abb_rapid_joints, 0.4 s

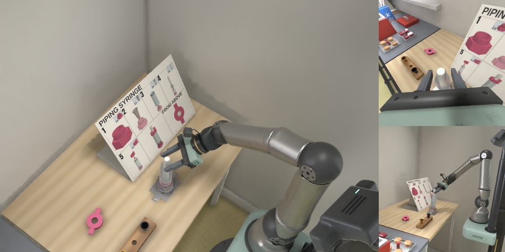R joints -15 -2 -31 135 74 47 61, 461 41 203, 54 59 -60, 73 -68 0, 46. Torso joints 428. Camera 147 532 1300, 25 -50 -83, -83 -56 8
MoveAbsJ [-15.0,-1.7,-31.3,135.3,74.4,47.2,61.4], vmax, fine, tool0;
g_MoveTo 45.8;
Set_torso [428.0];

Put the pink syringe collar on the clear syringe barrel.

MoveAbsJ [-14.7,-3.3,-31.3,134.2,69.9,48.1,65.2], vmax, fine, tool0;
g_MoveTo 79.8;
